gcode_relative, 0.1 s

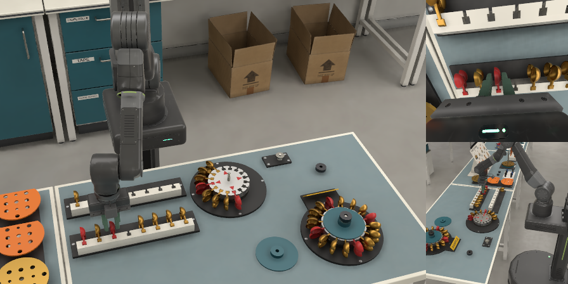R 569 -193 38, 0 0 -100, -2 100 0, 21. Base. Camera 1700 -256 1313, -72 23 -65, 27 96 3

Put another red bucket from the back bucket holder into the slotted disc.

G91 G1 X-0.2 Y-0.1 Z-3.6
